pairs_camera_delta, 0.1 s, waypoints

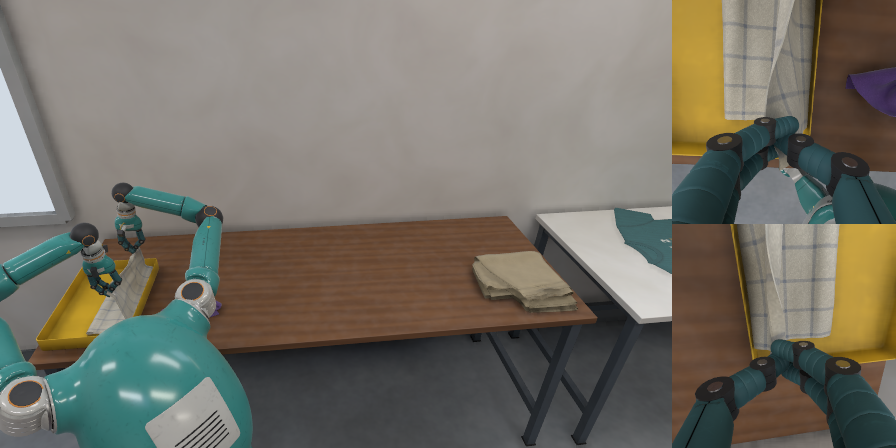R -752 90 1610, -12 83 54, -99 -4 -15, 0, tips 0 -4 145, 12 -3 145, -12 4 148. L -729 213 1405, -1 77 63, 99 -6 9, 0, tips 0 -1 142, 12 4 143, -12 -4 147. Base. Camera 1877, 0 -85 -52

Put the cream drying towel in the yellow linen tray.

R: position x=-12 y=+12 z=+5 rotation rx=-0.2 ry=+1.6 rz=-2.5 grip=+1 thumb thumb_x=+0 thumb_y=+24 thumb_z=-16 index index_x=+0 index_y=-17 index_z=-10 middle middle_x=+0 middle_y=-24 middle_z=-14 | L: position x=-12 y=+12 z=+6 rotation rx=-2.1 ry=+0.5 rz=-0.9 thumb thumb_x=+0 thumb_y=-20 thumb_z=-13 index index_x=+0 index_y=+13 index_z=-8 middle middle_x=+0 middle_y=+21 middle_z=-12 | base forward=+0 left=+0 turn_left=+0.0
